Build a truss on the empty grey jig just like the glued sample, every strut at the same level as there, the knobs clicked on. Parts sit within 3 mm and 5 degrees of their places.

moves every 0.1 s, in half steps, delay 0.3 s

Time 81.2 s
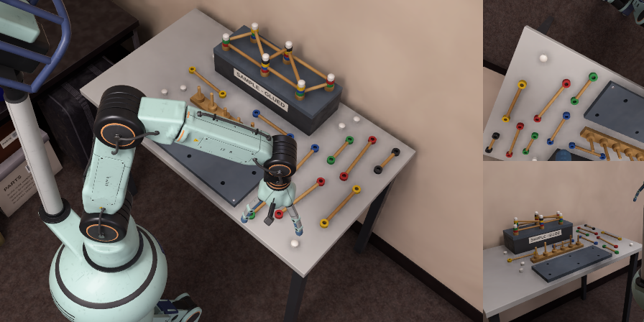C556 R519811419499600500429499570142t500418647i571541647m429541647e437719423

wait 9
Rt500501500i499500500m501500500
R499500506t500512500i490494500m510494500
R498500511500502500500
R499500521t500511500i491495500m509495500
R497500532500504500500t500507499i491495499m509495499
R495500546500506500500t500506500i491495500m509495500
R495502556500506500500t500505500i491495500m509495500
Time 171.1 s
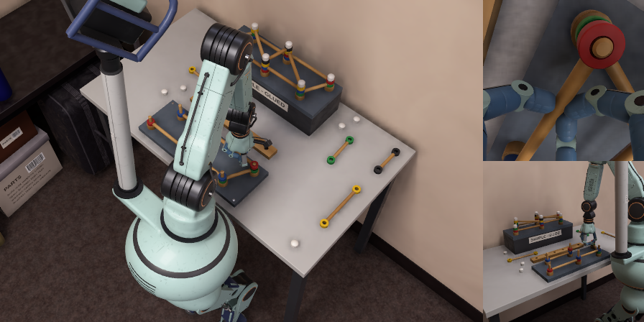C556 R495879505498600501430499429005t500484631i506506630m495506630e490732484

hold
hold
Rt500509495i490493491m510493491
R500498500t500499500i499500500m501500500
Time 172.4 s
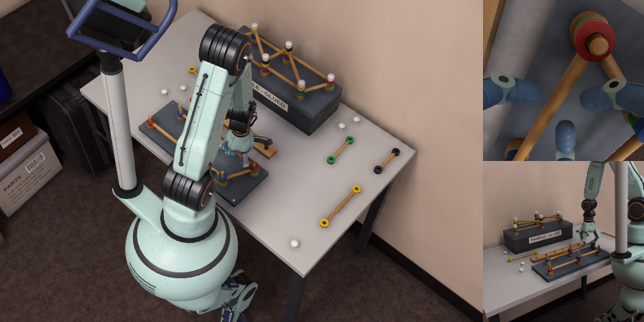C556 R496875504498600501429499430040t500468633i521514631m479514632e488729480

R594498508499546498500m499500500
R604502511499550498500
R605502513499552498500
R608500516499554498500
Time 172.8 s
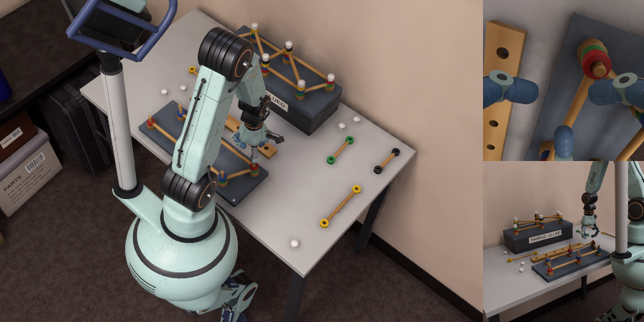C556 R508869506499600501416500446045t500469633i526516632m474515632e490727475

R607500519499554498500
R605500518499552498500
R606500520499552498500
R605506523499552498500
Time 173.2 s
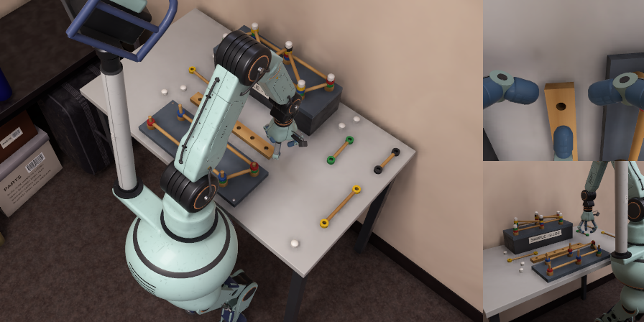C556 R531869509499600501402499483045t500469633i526516632m473515632e501732476

R605516526502552499500
R603528527502552499500
R596538527499548498500
R581550524499540498500
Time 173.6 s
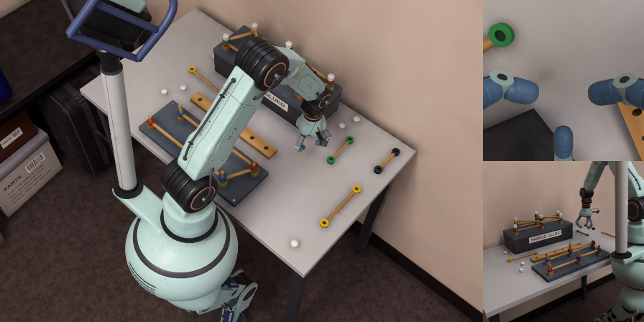C556 R554870514499600500403499523045t500469633i526516632m473515632e512740479

R562556518500532497500
R541548514500522497500
R524540509502512499500
R511528504502506499500
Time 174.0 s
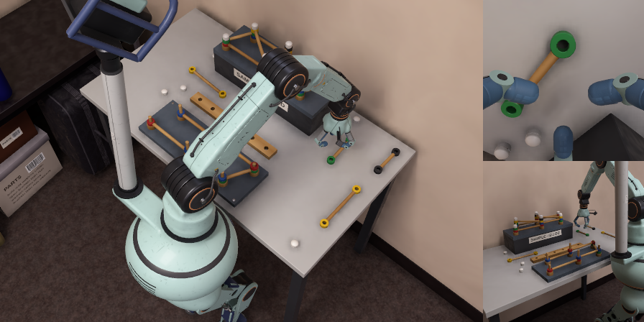C556 R575878520499600499417499556045t500469633i526516632m473515632e525756484

R503516500
hold
hold
hold
